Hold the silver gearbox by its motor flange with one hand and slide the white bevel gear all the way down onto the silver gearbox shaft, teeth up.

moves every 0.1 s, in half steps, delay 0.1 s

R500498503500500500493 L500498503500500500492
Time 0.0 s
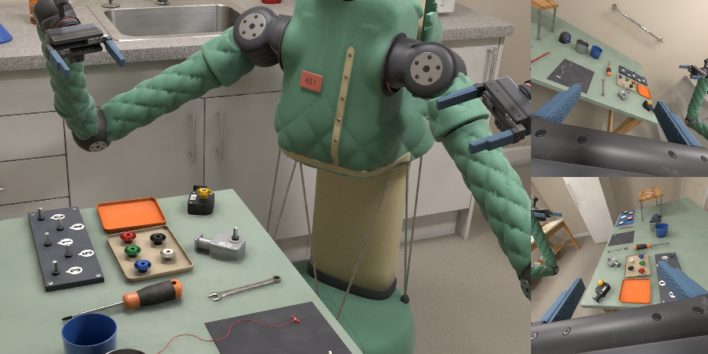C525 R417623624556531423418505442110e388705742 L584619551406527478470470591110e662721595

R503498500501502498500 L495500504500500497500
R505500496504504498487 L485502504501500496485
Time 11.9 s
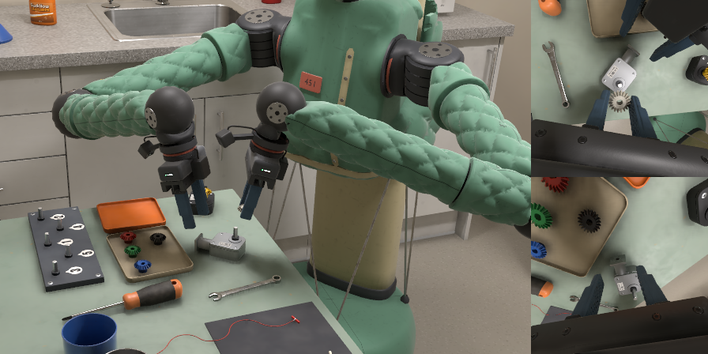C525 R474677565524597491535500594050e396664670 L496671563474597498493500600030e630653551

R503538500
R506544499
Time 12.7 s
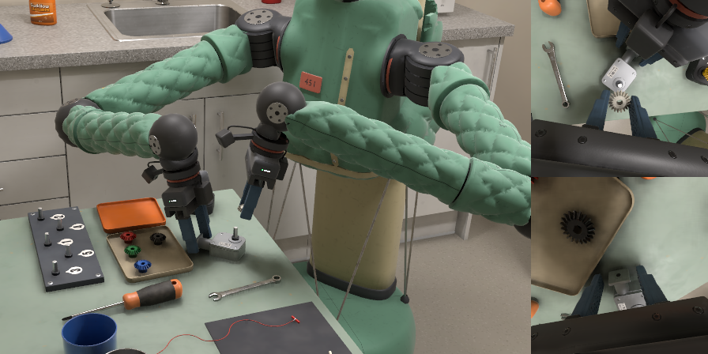C525 R476690564524597491535500594050e397670671 L496671563474597498493500600030e630653551

R499498502500500500468
hold
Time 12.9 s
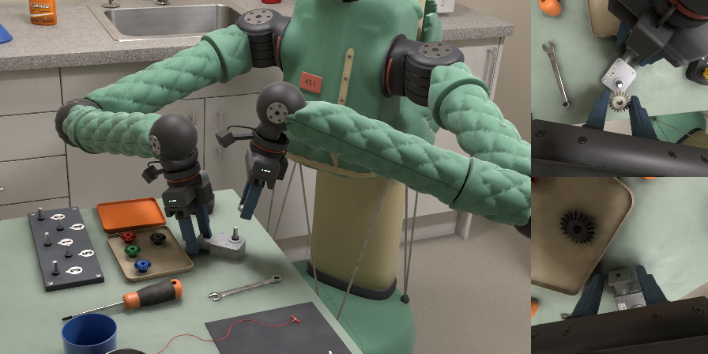C525 R475690564524597491535500594050e397670671 L496671563474597498493500600030e630653551

hold
hold
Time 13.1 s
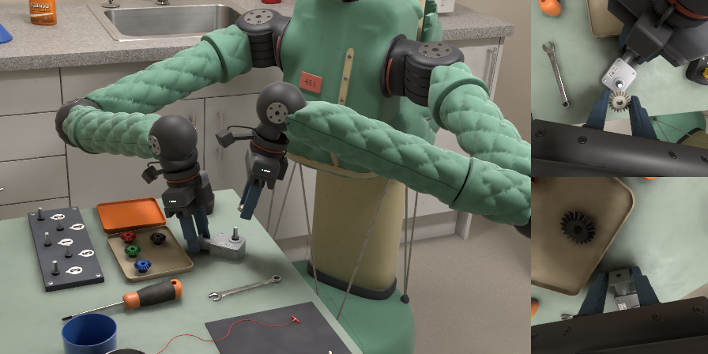C525 R475690564524597491535500594030e397670671 L496671563474597498493500600030e630653551

hold
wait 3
L493502502
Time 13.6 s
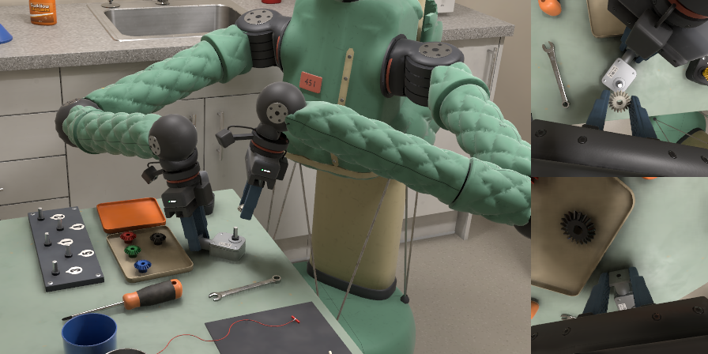C525 R475690564524597491535500594030e397670671 L496671563474597498493500600030e630653551

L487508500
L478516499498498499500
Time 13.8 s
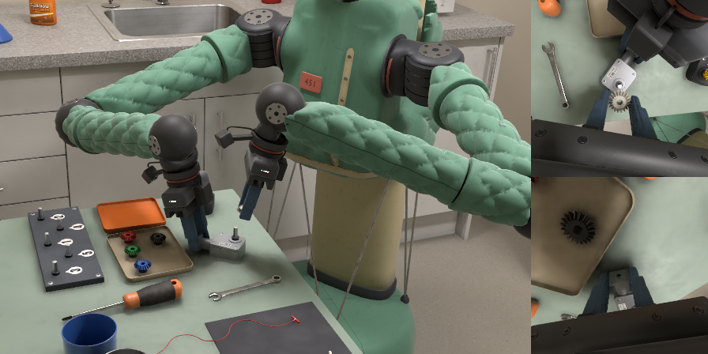C525 R475690564524597491535500594030e397670671 L496672563474597498493500600030e630653551

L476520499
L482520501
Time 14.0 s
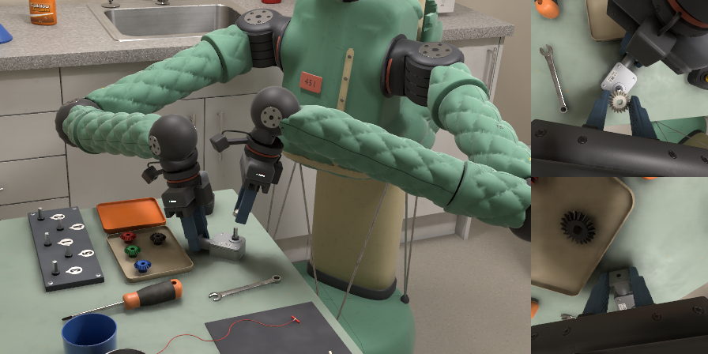C525 R475690564524597491535500594030e397670671 L493674562475597498492500600030e628654550

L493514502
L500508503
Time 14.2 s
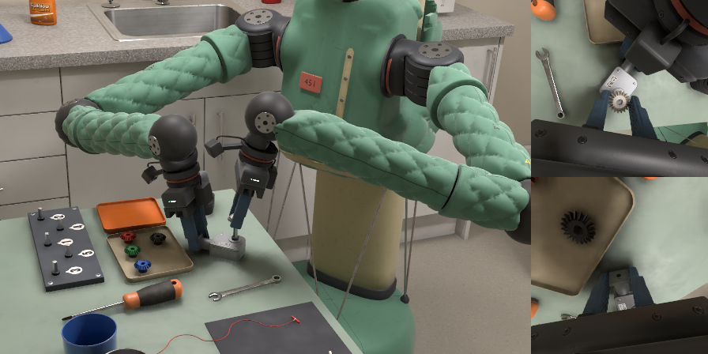C525 R475690564524597491534500594030e397670671 L492676562475597497492500600030e626655550

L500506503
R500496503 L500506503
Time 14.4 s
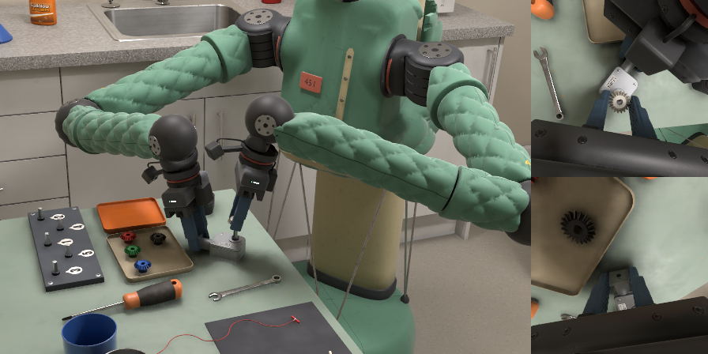C525 R475690564524597491535500594030e397670671 L492677562475597497492501600030e626656550

L500508503
hold
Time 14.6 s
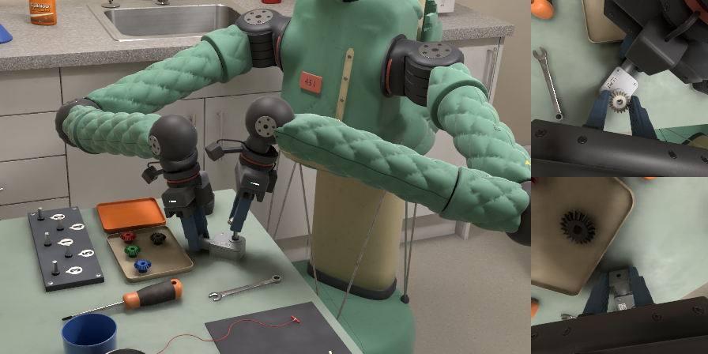C525 R475690564524597491535500594030e397670671 L492677562474597497492501600030e626656550

hold
L500498503
L500492503500500503500
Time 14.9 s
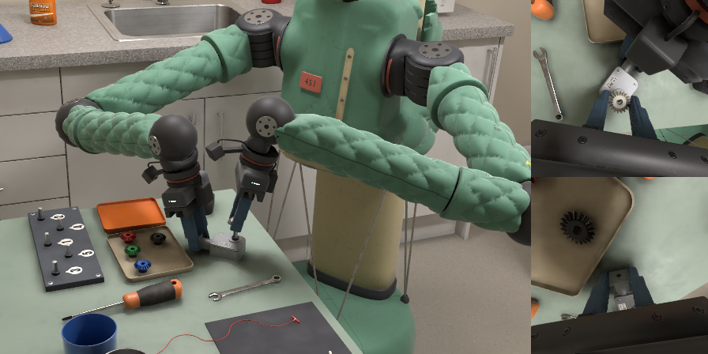C525 R475690564524597491535500594030e397670671 L492677562474596497492501600030e627656551

L498490503499500522500
L498490503497500538500
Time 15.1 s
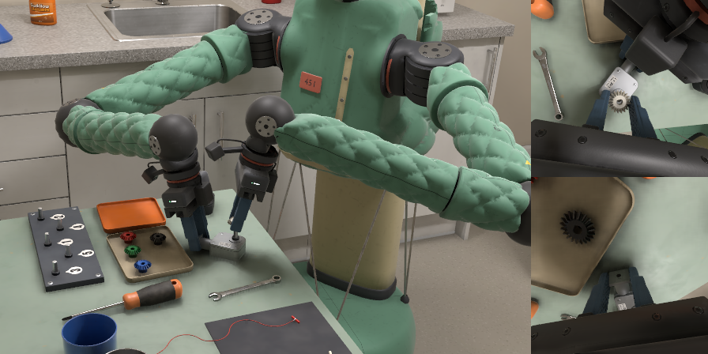C525 R476690564524597491535500594030e397670671 L492677562474596497492501600030e627656551

L500494503497500530500
L500498503499500514500
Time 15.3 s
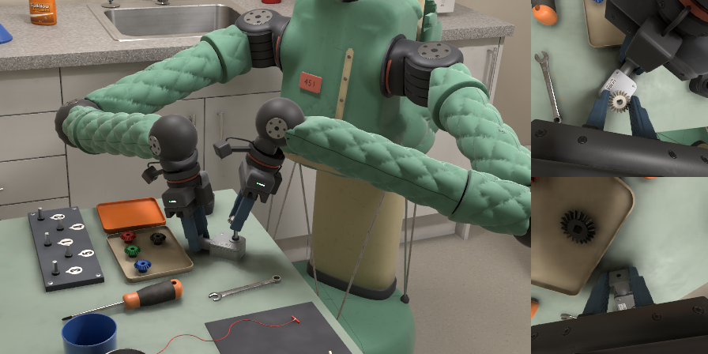C525 R476690564524597491534500594030e397670671 L492677562462592496492500600030e633659552

L495500504e499504502
R498498503 L496504502
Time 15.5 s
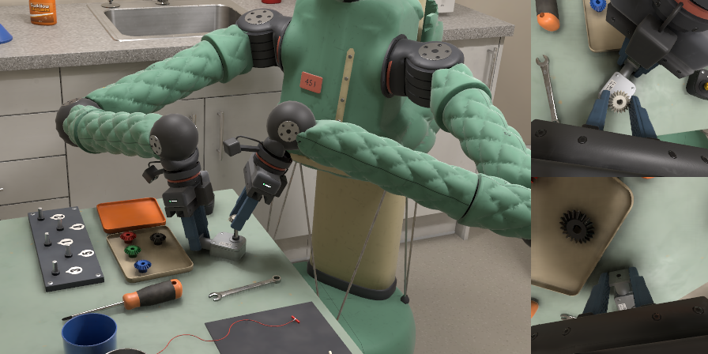C525 R476690564523597491535500594030e397670671 L492676562456590496492500600030e636661553

L499504502
R500496503 L503508502
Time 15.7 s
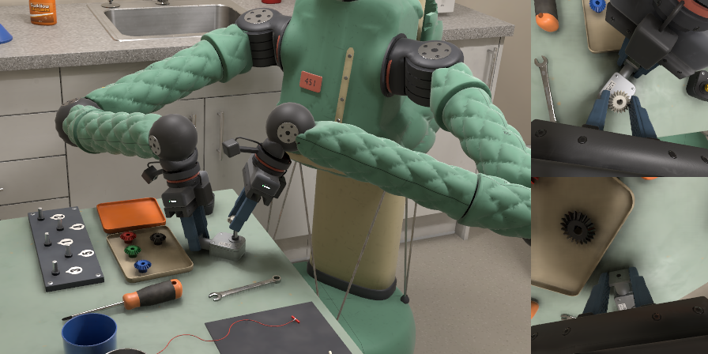C525 R475690564524597491535500594030e397670671 L491677562456590496492500600030e636660553

L500504503
hold
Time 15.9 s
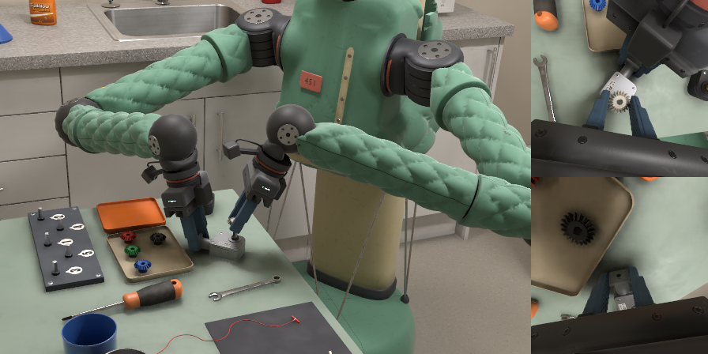C525 R475690564524597491535500594030e397670671 L491678562456590496491500600030e636661553

hold
hold
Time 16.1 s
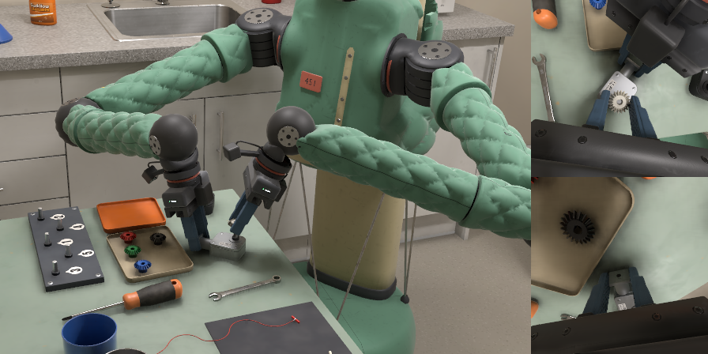C525 R475690564524597491535500594030e397670671 L492679562456590496491500600030e636661553

L500502503
L500506503
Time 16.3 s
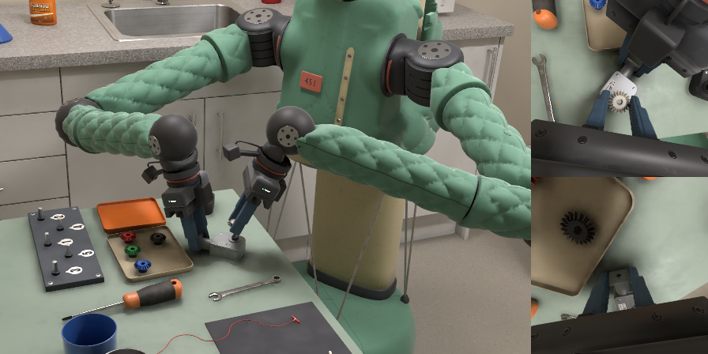C525 R475690564524597491535500594030e397670671 L491679562456590496491500600030e636661553

L500510503
L499512502
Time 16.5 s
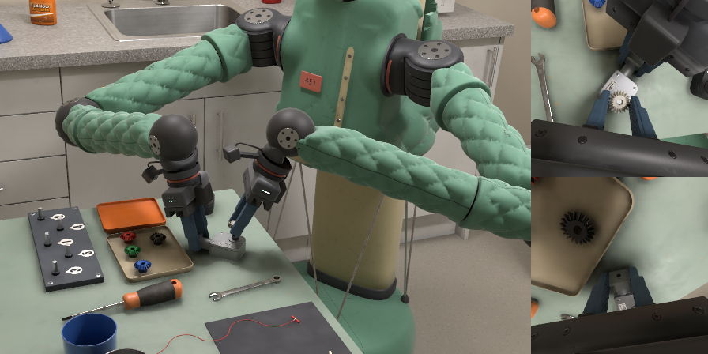C525 R475690564524597491535500594030e397670671 L492680562456590496492500600030e637662553

L499512502
L499510502
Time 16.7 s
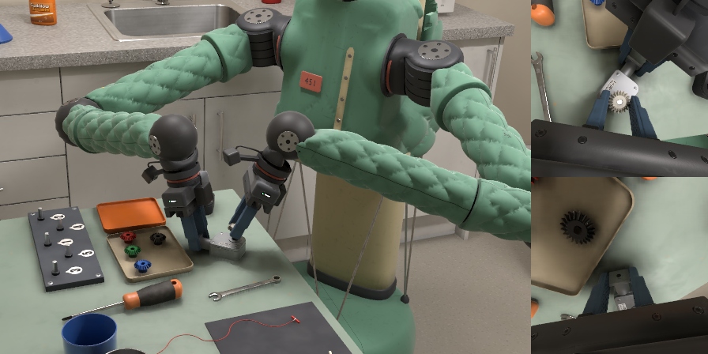C525 R475690564524597491535500594030e397670671 L491681562456590496492500600030e637662554

hold
L500500503
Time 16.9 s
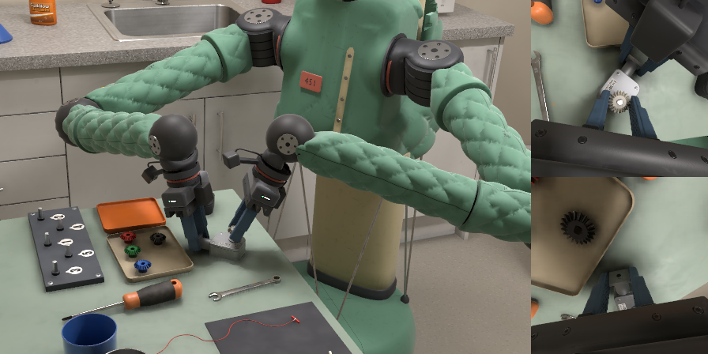C525 R475690564524597491535500594030e397670671 L491682562456590496492500600030e637663554

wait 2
L500496503500500500518
R500496503500500500523 L500492503
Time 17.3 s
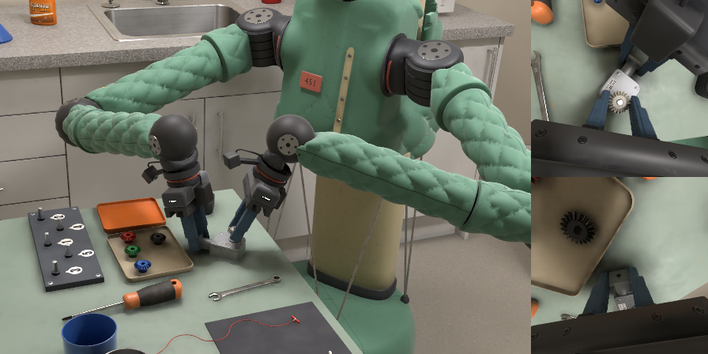C525 R475690564524597491535500594030e397670671 L492682562456590496492500600030e637663554

L500482503
L503472502
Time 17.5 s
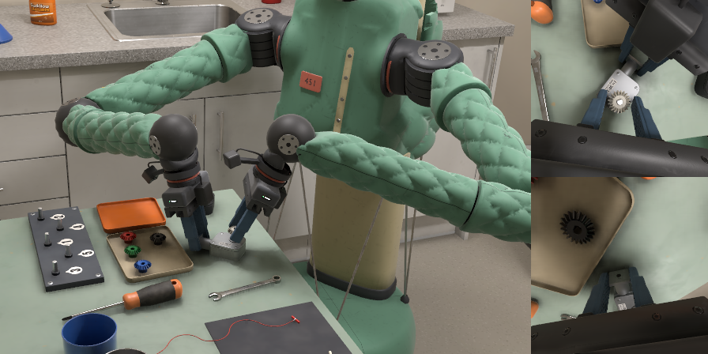C525 R476690564523597491535500594030e397670671 L492682562456590496491500600047e637663554

R498488503 L512454504
R495478504 L523436502
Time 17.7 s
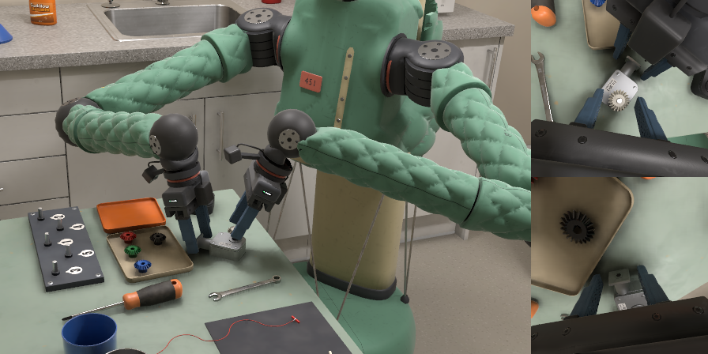C525 R476690564524597491535500594053e397670671 L492679562456590496492500600048e637662554

R492458504 L542422501
R488440506 L557418500
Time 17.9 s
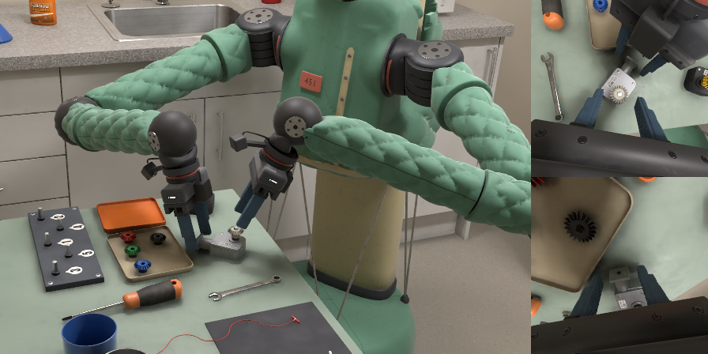C525 R475687564524597491535500594053e397669671 L495672562456590496491500600048e638659554

R477420508 L562424501
R468412509 L552438501
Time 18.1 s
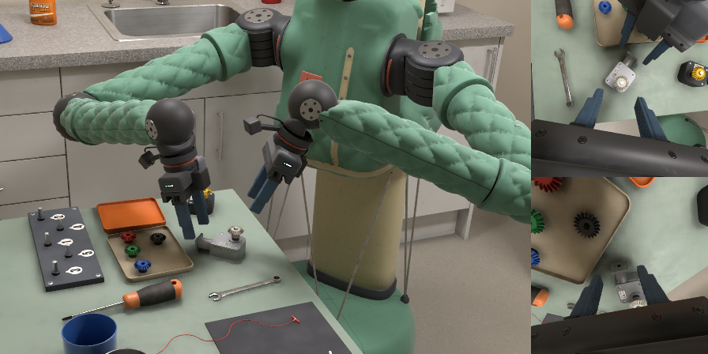C525 R474681564524597491535500594053e396666671 L502664562456590496491500600048e643655554

R466418509 L537454500
R471432508 L522470501
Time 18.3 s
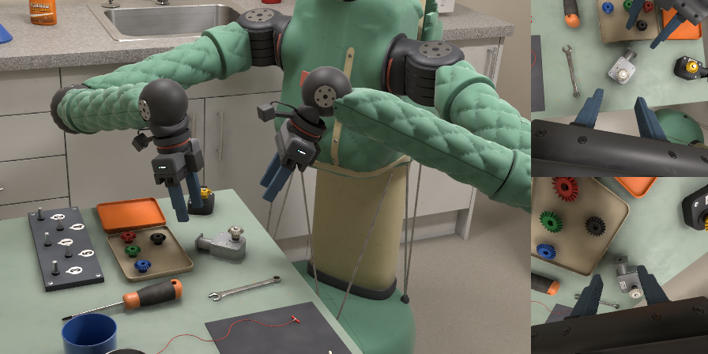C525 R470671565523597491535500594053e395661671 L507658562456590496492500600048e647652555

R481452506 L509486502e504492501
R488468503
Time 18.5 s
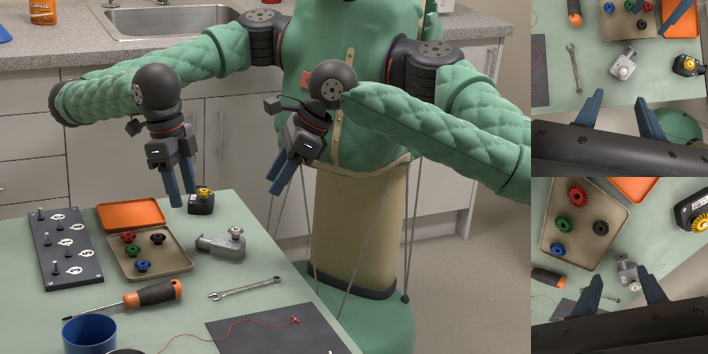C525 R467665566524597491535500594053e394658671 L509656562456590496491500600048e650651555

R495484504 L500496503
hold
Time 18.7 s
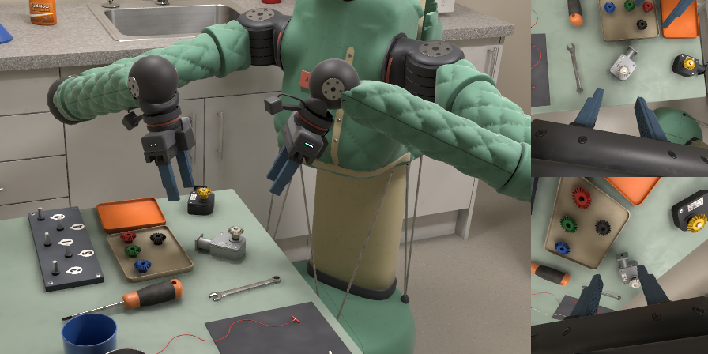C525 R466663566524597491535500594053e394656671 L509656561456590496491500600048e650650556

hold
hold
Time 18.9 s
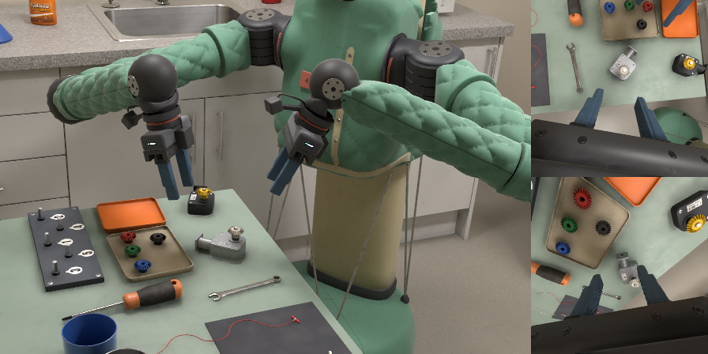C525 R466663566524597491535500594053e393655671 L509656562456590496491500600048e650650556

hold
hold
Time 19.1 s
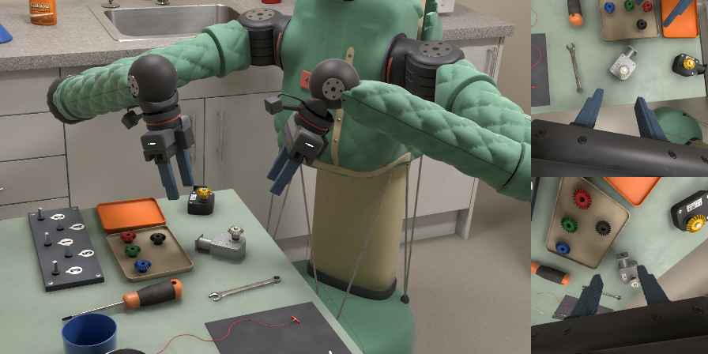C525 R466663566524597491535500594053e393655671 L509656562456590496491500600048e650650556

hold
hold
